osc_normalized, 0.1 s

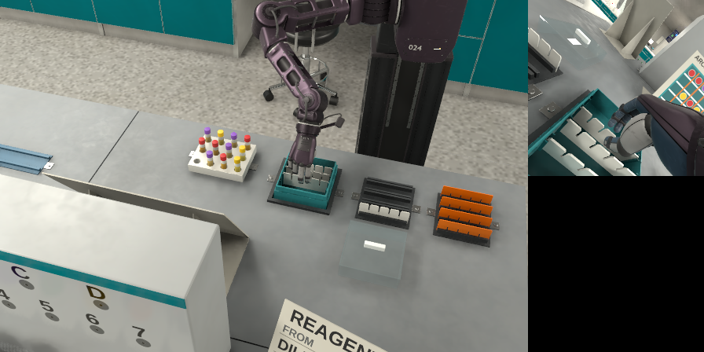R 503 -315 51, 4 -1 -100, 99 -16 4, 13, tips 12 26 104, 20 52 105, 5 52 105, -8 34 53, -18 33 49. Base. Camera 1581 -300 1158, -69 -8 -72, -11 99 -1

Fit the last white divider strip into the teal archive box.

[0.034, 0.081, 0.049, 0.000, 0.000, 0.000, 0.66, 0.000, 0.000, 0.000, 0.000, 0.000, 0.000, 0.000, 0.000, 0.000, 0.000, -0.001, 0.009, 0.000, 0.000, 0.000, 0.000, 0.000, 0.000]
